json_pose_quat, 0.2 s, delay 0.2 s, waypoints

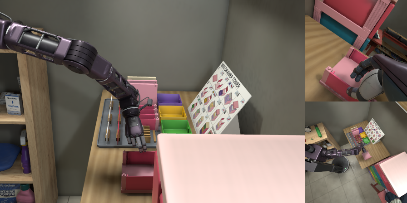R 356 -577 868, 11 -20 -97, -71 -70 7, 18, tips 13 24 104, 20 54 105, 6 55 105, -9 34 52, -18 34 46. Base. Camera -454 -1210 1525, 73 54 -42, 61 -79 5
{"arm": {"position": [0.356, -0.577, 0.868], "rotation": [0.074, 0.918, -0.379, 0.089], "gripper": 0.018, "thumb": [0.013, 0.024, 0.104], "index": [0.020, 0.054, 0.105], "middle": [0.006, 0.055, 0.105], "ring": [-0.009, 0.034, 0.052], "little": [-0.018, 0.034, 0.046]}, "base": [0.000, 0.000, 0.000]}

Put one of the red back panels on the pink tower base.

{"arm": {"position": [0.356, -0.577, 0.894], "rotation": [0.075, 0.916, -0.383, 0.089], "gripper": 0.019, "index": [0.020, 0.055, 0.105], "ring": [-0.009, 0.034, 0.055], "little": [-0.017, 0.032, 0.049]}, "base": [0.000, 0.000, 0.001]}
